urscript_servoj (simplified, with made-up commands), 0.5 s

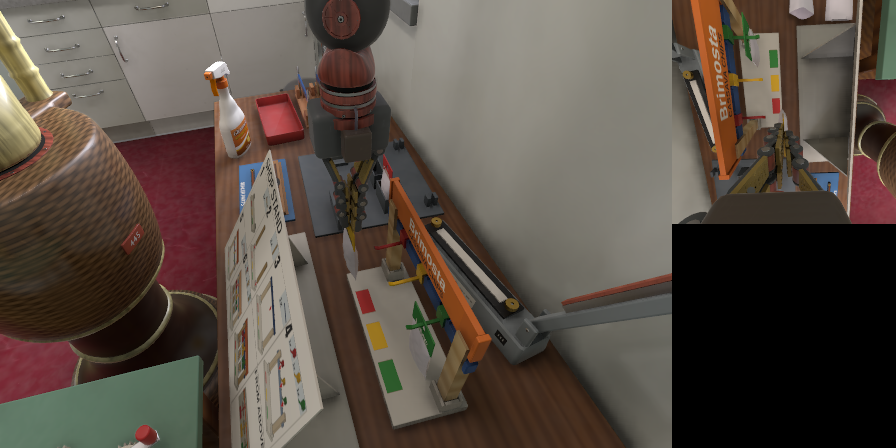R joints 1 22 31 84 -1 43 68, 631 -15 871, -2 -1 -100, -93 -37 2, 2. Torso joints 191. Base. Camera 694 -404 1253, -15 69 -71, 99 16 -5
servoj([0.0199, 0.3916, 0.5477, 1.4593, -0.0199, 0.7574, 1.1815])
rq_move(252)
set_torso([0.191])
set_base([0.000, 0.000, 0.0000])

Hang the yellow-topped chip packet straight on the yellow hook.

servoj([0.1364, 0.5481, 0.5082, 1.3043, -0.0313, 0.7863, 1.0727])
rq_move(255)
